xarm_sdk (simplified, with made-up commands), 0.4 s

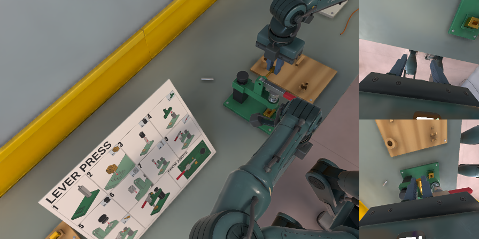R 453 -83 162, 0 0 -100, -100 0 0, 14. L 290 115 120, -1 0 -100, -1 -100 0, 60. Base. Camera 230 442 852, 41 -29 -87, -74 -66 -13
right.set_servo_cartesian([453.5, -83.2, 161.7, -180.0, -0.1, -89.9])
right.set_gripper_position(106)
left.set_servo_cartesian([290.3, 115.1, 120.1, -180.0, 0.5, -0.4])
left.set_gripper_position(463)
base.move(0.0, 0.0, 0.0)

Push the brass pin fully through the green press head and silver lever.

right.set_servo_cartesian([453.1, -64.1, 162.3, -179.9, -0.1, -89.9])
right.set_gripper_position(0)
left.set_servo_cartesian([290.3, 115.0, 120.1, -180.1, 0.5, -0.4])
base.move(0.0, -0.3, 0.0)
